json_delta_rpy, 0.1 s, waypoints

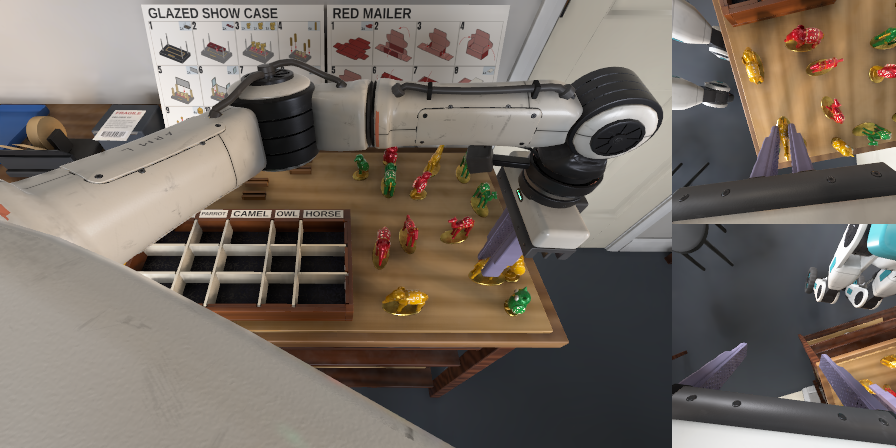R 332 -378 245, 0 0 -100, 0 100 0, 128. L 465 -62 99, 1 0 -100, 91 41 1, 16. Base. Head 27 53. Camera 136 34 520, 54 28 -80, 46 -89 0

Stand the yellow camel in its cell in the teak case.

{"right": {"position": {"x": 0.2, "y": 0.2, "z": -0.2}}, "left": {"position": {"x": -20.0, "y": 48.2, "z": 43.8}, "rotation": {"roll": 0.1, "pitch": 0.3, "yaw": 0.5}, "grip": 0.00}, "head": {"pan": -0.4, "tilt": -0.1}}
